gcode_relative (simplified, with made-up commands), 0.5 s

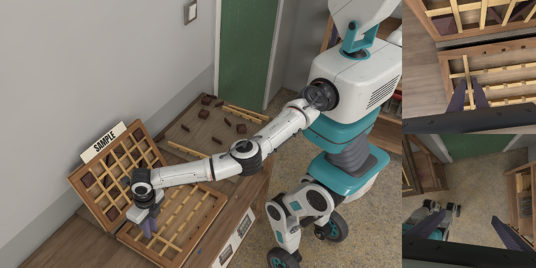R 297 -326 317, 0 0 -100, 0 -100 0, 128. L 175 806 40, 0 0 -100, 32 -95 0, 20. Base. Camera -425 1073 1070, 57 -46 -68, -63 -78 0

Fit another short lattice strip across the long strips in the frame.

T2 G91 G1 X27.0 Y-73.6 Z33.9 A0.0 B0.0 C0.8 S20.0
